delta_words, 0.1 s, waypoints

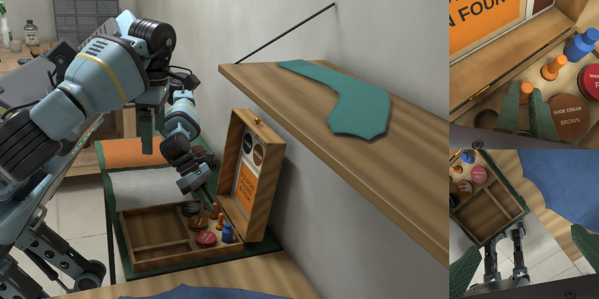R -128 400 856, 0 100 0, -7 0 -100, 110. L 6 739 1111, 57 76 -32, -50 0 -87, 13. Base. Camera 799, 3 44 90, 100 -6 0

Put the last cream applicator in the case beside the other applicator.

R right 0 L down 1 tipaway 0 open 17 B501500500
